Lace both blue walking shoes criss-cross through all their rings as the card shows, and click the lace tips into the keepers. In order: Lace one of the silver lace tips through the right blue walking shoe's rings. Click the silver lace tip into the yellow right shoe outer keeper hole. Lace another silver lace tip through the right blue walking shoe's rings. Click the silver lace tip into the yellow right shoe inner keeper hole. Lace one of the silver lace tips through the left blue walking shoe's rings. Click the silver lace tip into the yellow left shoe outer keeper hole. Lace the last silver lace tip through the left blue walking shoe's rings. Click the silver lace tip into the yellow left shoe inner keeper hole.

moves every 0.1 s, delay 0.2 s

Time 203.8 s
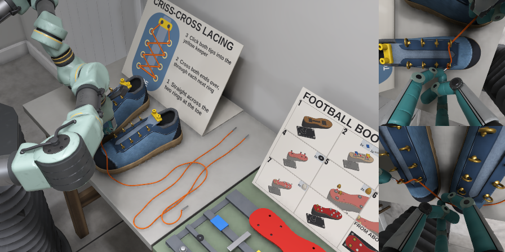C544 R433725482495597526518526405011t500524611i508502646m493503646e434661397 L421722512532595498482504402009t500472602i504499645m495499645e375664577

R499496495t500500502
R498497496t500500502
hold
Rt500500498
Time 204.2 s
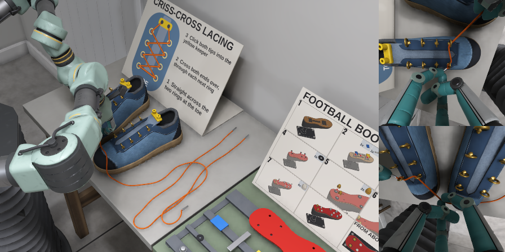C544 R432723480495597526518526405011t500524612i508502646m493503646e433660395 L421722512532595498482504402009t500472602i504499645m495499645e375664577

hold
hold
hold
L500498499500502500500
Rt500500501 L501498499501504501500
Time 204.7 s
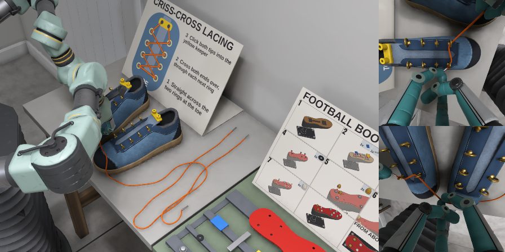C544 R432723480495597526518526405011t500524611i508502646m493503646e433660395 L421722512532595498482504402009t500472602i504499645m495499645e375664577

R499499498 L502498499501507502500
Rt500500502 L502499498502509502500
R500499497 L502499498502510502500
L502499498503510503500
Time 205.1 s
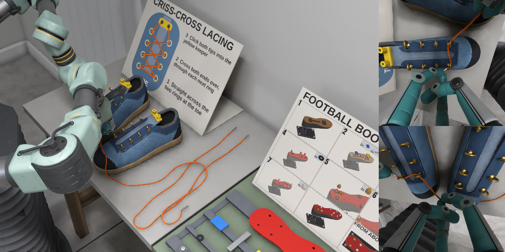C544 R432723480495597526518526405011t500524612i508502646m493503646e433660395 L422721511530595497477504403009t500472602i504499645m495499645e375664577

R499498497t500500498 L502498498502511503500
R499498497 L502499497501511503500
R499498497 L502499497500511504500
L502500497499511504500
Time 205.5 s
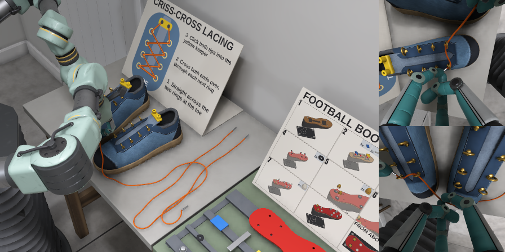C544 R432723479495597526518526405011t500524613i508502646m493503646e433660394 L422721511527596496466506406009t500472602i504499645m495499645e376663576

R500499498 L502500498499509504500t500500498i496499496m505500496
Rt500500501 L501500498500507502500i496498496m507500494
L500499499500504501500t500500499i495497496m509499494
Rt500500502 Li492498495m512500493
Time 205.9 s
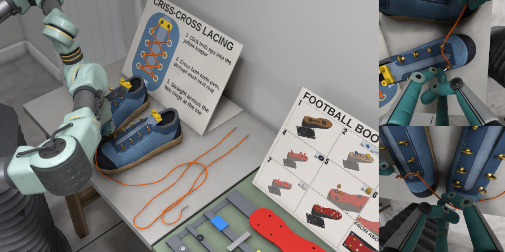C544 R432723479495597526518526405011t500524611i508502646m493503646e433660394 L423722510522597492454503411010t500472601i505499644m495499644e376663576

Lt500500501i489499494m514501492
Lt500500502i486500494m516502492
R499499499t500500498
hold
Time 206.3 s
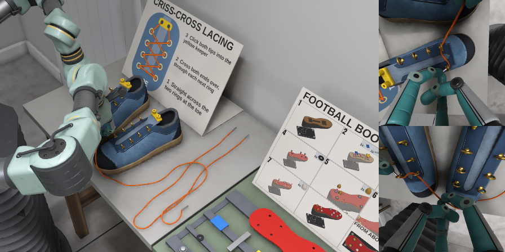C544 R432723479495597526518526405011t500524613i508502646m493503646e433660393 L423722510521597492451503413011t500472601i506498643m495498643e376663576

R499498500500499500500 L499499499501501500500
R499495501500496500500 L499499499502503501500
R500492502500493500500 L500500499503506502500
R501488503500489500500t500500501 L500500498503509503500
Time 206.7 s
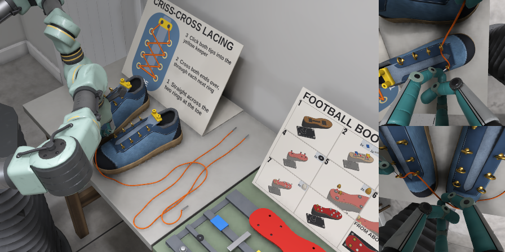C544 R432723479495597526519526405011t500524611i508502646m493503646e433660393 L423722510521597492451503413010t500472602i506498644m495498644e376663576

R501485504500486500500 L500501498502510504500
R501484505500484500500t500500502 L500501498500511505500
R502485505500483500500 L500501498498510506500
R504488505500481500500 L500500498496509506500
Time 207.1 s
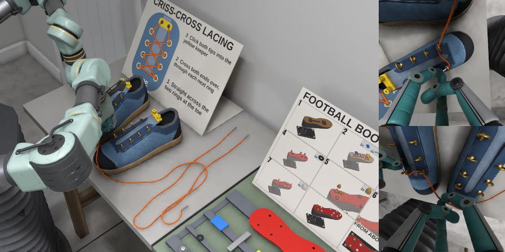C544 R433719480491597525531526408011t500524612i508502646m493503646e433659395 L423722509517598493443504418010t500472602i506498644m495498644e378662574

R506491504500480500500t500500498 L500500498495508507500
R508494504500480500500 L500500498494507507500
R507496503500483500500 L500500498495506506500
R505497502500488499500 L499499498496505505500
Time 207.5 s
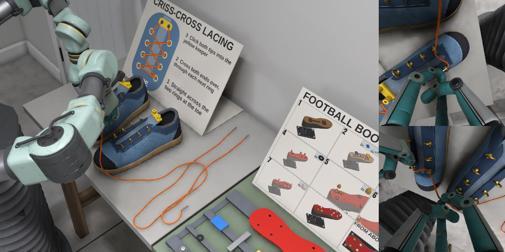C544 R434716481487597522547526416011t500524613i508502646m493503646e433657398 L423723509510599488435497424010t500472603i506497644m495497644e379663574

L499499499
R500498500500497500500 L499499499499502502500
Rt500500501 L499499499
Rt500500502
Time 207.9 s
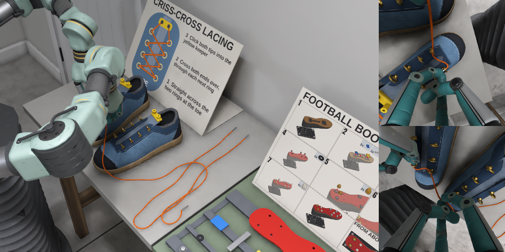C544 R436715482484597520560526424011t500524611i508502646m493503646e433656401 L423723509502599483431489428010t500472602i506497644m495497644e379664574

Rt500500502
hold
Rt500500498
R499500499
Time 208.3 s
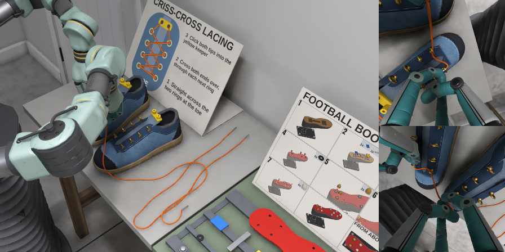C544 R436715482483597520561526425011t500524613i508502646m493503646e433656401 L423723508501599483431489429010t500472602i506497644m495497644e379665574

R498503500501502499500
R497507502501504499500
R496512504500506500500
R496516506500508500500t500500501
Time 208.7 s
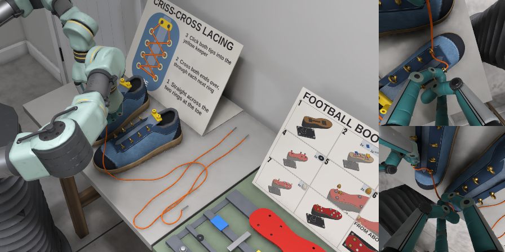C544 R436716482484597520560526424011t500524611i508502646m493503646e433656401 L423723508501599483431489429010t500472602i506497644m495497644e379665574

R495520507500509500500
R496520507500510500500t500500502
R496517506500508500500t500499502
R496513504500506500500
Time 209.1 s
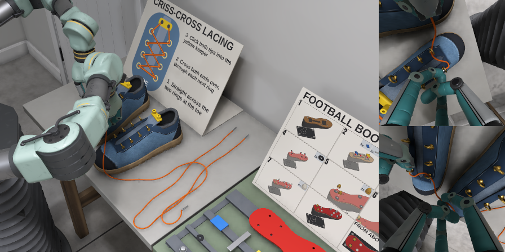C544 R435721485486597522553526419011t500524612i508502646m493503646e434660402 L423723508501599483431489429010t500472602i506497644m495497644e379665574

R497507502500504500500t500500498
Rt500500497
R499500500
hold
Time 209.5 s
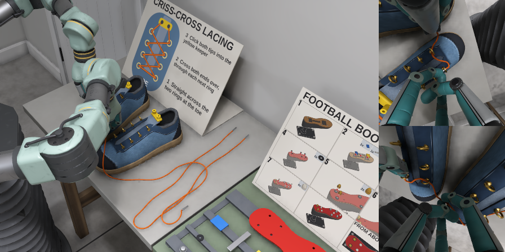C544 R434726486487597522547526416011t500524612i508502646m493503646e434663403 L423723508501599483431489429010t500472603i506497644m495497644e379665574

hold
Rt500500501
Rt500500502i500503501m499502501
Ri504505501m496504501
Rt500500502
Rt500500501m497502500
Rt500500498i501501500
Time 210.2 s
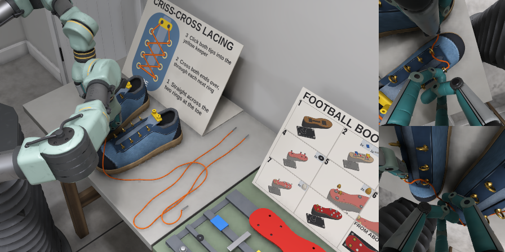C544 R434726486487597522547526415014t500524612i509504647m491505647e434663403 L423723508501599483431489429010t500472602i506497644m495497644e379665574

hold
hold
hold
hold
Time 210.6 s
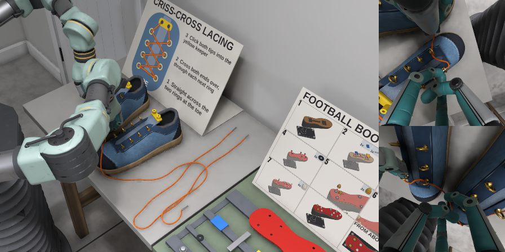C544 R434726486487597522547526415018t500524611i512507647m488507647e434663403 L423723508501599483431489429010t500472603i506497644m495497644e379665574

Rt500500501
hold
R499499499t500500502
Rt500500502
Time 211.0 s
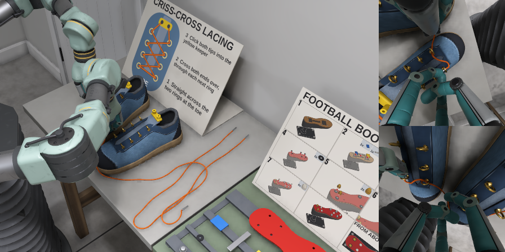C544 R434726486487597522547526415018t500524611i512507647m488507647e434663403 L423723508501599483431489429010t500472602i506497644m495497644e379665574

Rt500500503
Rt500500502
hold
R499498499
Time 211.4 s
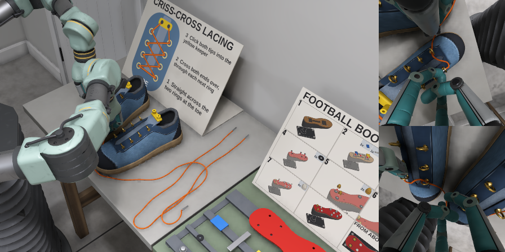C544 R434726486487597522547526415018t500524614i512507647m488507647e434663403 L423723508501599483431489429010t500472603i506497644m495497644e379665574

R499495499
R498492497
R496488491501501499500
R493486487502504499500
R489487486503509499500e497492480
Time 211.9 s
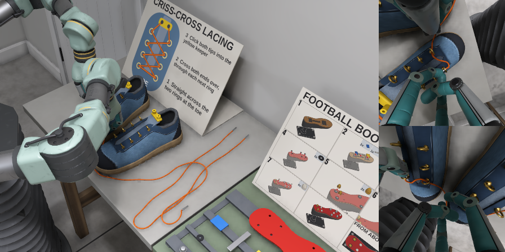C544 R434725486487597522547526415018t500524615i512507647m488507647e434662403 L423723508501599483431489429010t500472602i506497644m495497644e379665574

R486490489504515499500
R486494494504518499500
R486497498505520499500
R487497501506521500500
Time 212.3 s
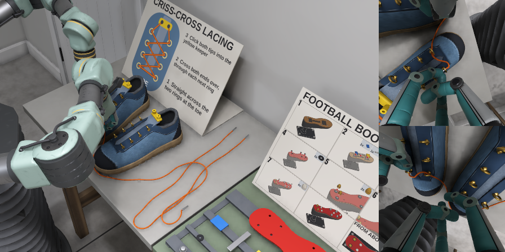C544 R432722483490596525542527413018t500524615i512507647m488507647e433660397 L423723508501599483431489429010t500472602i506497644m495497644e379665574

R487498503507521500500
R488498505507521500500
R488498506507521500500
R488498507508521501500
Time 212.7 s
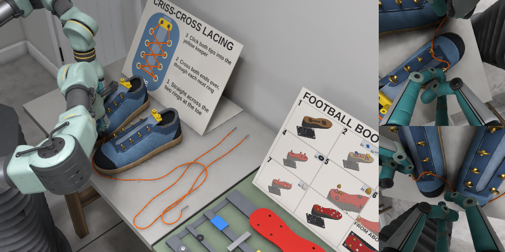C544 R428721483497595532521532408018t500524615i511507647m488507647e433660393 L423723508501599483431489429010t500472603i506497644m495497644e379665574

R488498507508520502500
R489498508509520502500
R490498509509520502500
R490498510510520502500
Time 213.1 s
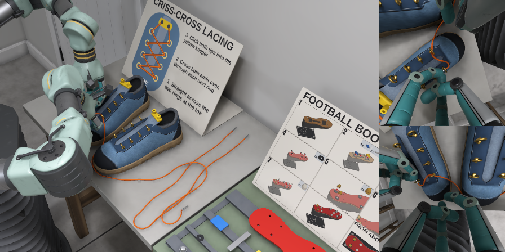C544 R424720485506591541496541409018t500524615i511507647m488507647e433661393 L423723508501599483431489429010t500472602i506497644m495497644e379665574

R491499511510520502500
R491499511510519503500
R492499511511519503500
R493499511511519504500
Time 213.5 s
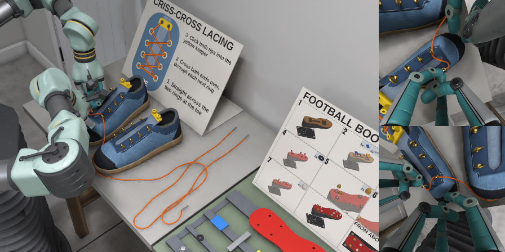C544 R421720489515587548475550417018t500524615i511507647m488507647e434663395 L423723508501599483431489429010t500472603i506497644m495497644e379665574

R494500511511519504500
R495500511511518504500
R496500512511517504500
R497500513510515503500
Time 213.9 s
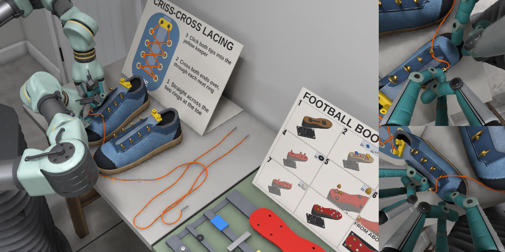C544 R420720493523581554456558431018t500524615i511507647m488507647e435667398 L423723508501599483431489429010t500472602i506497644m495497644e379665574

R498500513509512503500
R499500511506508502500
R500500508504505501500
hold
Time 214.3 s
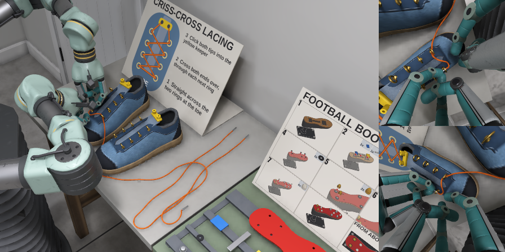C544 R419720497529576558444562446018t500524615i511507647m488507647e436672403 L423723508501599483431489429010t500472602i506497644m495497644e379665574

hold
hold
hold
R499498500501502501500 L499499499498501502500
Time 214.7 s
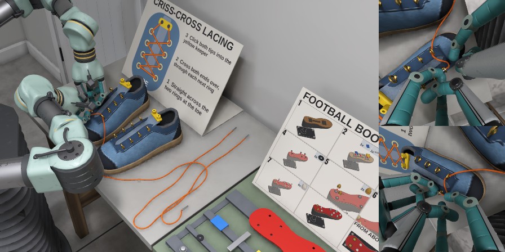C544 R419721500531574559440564452018t500524615i511507647m488507647e436673405 L423723508501599483431489429010t500472602i506497644m495497644e379665574

R499498500501504501500 L500499499497501503500
R499498500501505501500 L500499499494502506500
R499498500501504501500 L500499499492503508500
R499498500501503501500 L499499499491503509500
L499499498492503508500
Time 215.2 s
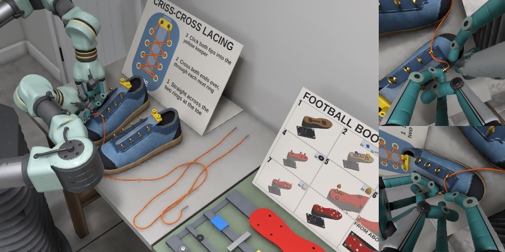C544 R419720500532574559438564454018t500524615i511507647m488507647e436673406 L423723508499598481430485430010t500472602i506497644m495497644e379666574

L499499498494502507500
R499499499 L499499498495502505500
hold
hold
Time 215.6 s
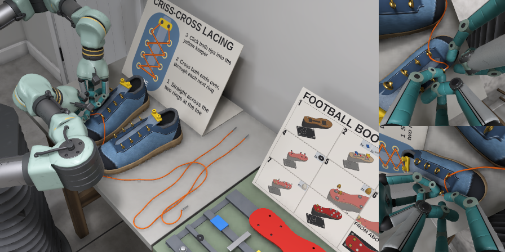C544 R419720500533574559436563457018t500524615i511507647m488507647e436673406 L423723508488595471430471434010t500472603i505497644m495497644e380668574

hold
hold
hold
R499500501500501497500
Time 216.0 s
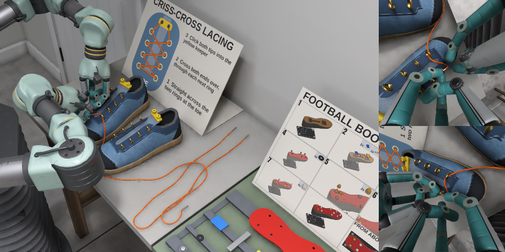C544 R419720500533574559436563457018t500524615i511507647m488507647e436673406 L423723508485594469430468436011t500472602i505497645m495497645e380669574

R499502504501502494500
R499504506501502492500e498495516 L498499498
R500505507502502492500
R501505506501502494500
R501505505 L498499498
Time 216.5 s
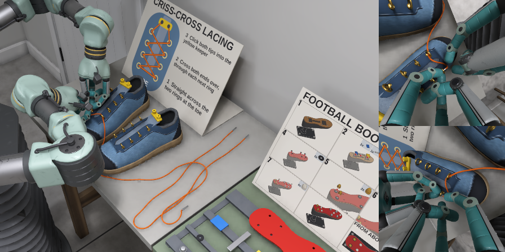C544 R419721502538572559438567458018t500524615i511507647m488507647e436672409 L423723508485594469430468436011t500472603i505496645m496496645e380669574

R501504503
R500503501
hold
hold
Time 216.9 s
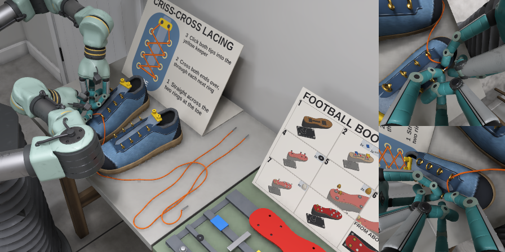C544 R420723504542569559441570460018t500524615i511507647m488507647e435672413 L423723508485594469430468436011t500472602i506496645m496496645e380669574

R499499499
hold
hold
hold
R500499500
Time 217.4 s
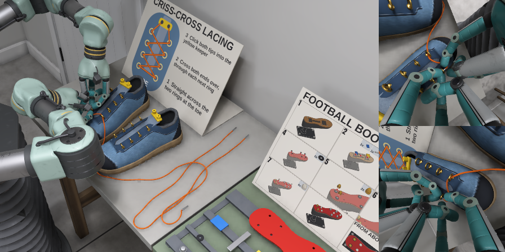C544 R420724504542569558441570460018t500524615i511507647m488507647e435673414 L423723508485594469430468436011t500472602i506496645m496496645e380669574

R501499500
hold
hold
hold
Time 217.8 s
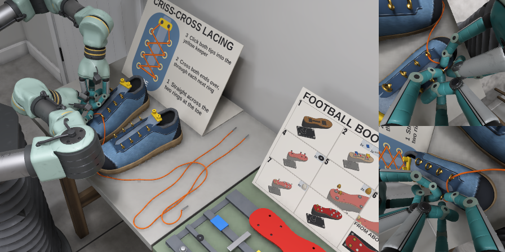C544 R420724504542569558441570460018t500524615i511507647m488507647e435673414 L423723508485594469430468436011t500472602i506496645m496496645e380669574

R499498499
hold
R499497499
hold
hold
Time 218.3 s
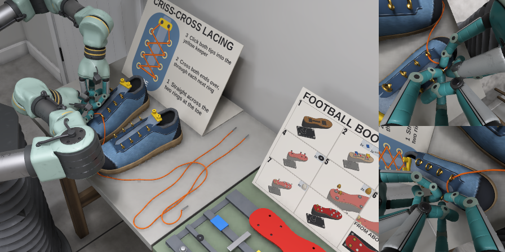C544 R421724504542569558441570460018t500524615i511507647m488507647e435673413 L423723508485594469430468436011t500472602i506496645m496496645e380669574

hold
R500499499
Ri491494496m508496497
Rm510495496
hold
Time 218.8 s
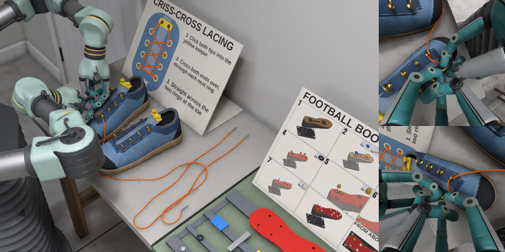C544 R421723504542569558441570460018t500524615i511507647m488507647e435673414 L423723508485594469430468436011t500472602i506496645m496496645e380669574

Ri491495496m510494495
Ri487494493m514492492
R500498500i485494492m515492490
Rt500500497i483494489m516493489
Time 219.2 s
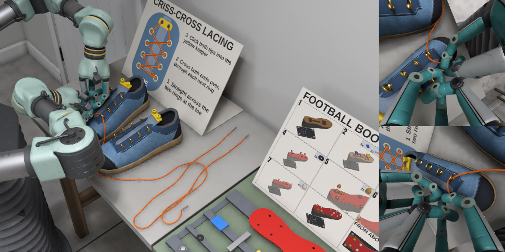C544 R421724504542569558441570460012t500524615i507503645m492504646e435673413 L423723508485594469430468436012t500472602i506496645m496496645e380669574

Rt500500496i483495489m516493489 Li496504497m503504497
Ri482496489m517494489 Lt500500498i493507495m505507495
Ri482498489m517495489 Lt500500497i490510493m507509493
Ri481499489m518496489 Lt500500498i488511491m508511491
